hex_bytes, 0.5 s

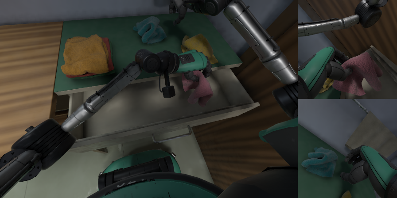R 118 265 526, -15 91 39, -27 -42 87, 35, tips 15 22 125, 21 71 125, 4 72 125, -12 72 121, -27 74 109. L 204 333 269, 56 82 12, -80 57 -20, 6, tips 17 -38 123, 20 -61 125, 5 -58 126, -12 -54 122, -28 -55 109. Base. Head -14 49. Camera 1175, 5 88 47, 100 -6 0

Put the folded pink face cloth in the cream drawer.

800800800800800800A388008008008008008008008008008008008008008008007FA69CBF1800800800FFF8008008007FA81580280080D8057FD80E8097FE812800800800800800800
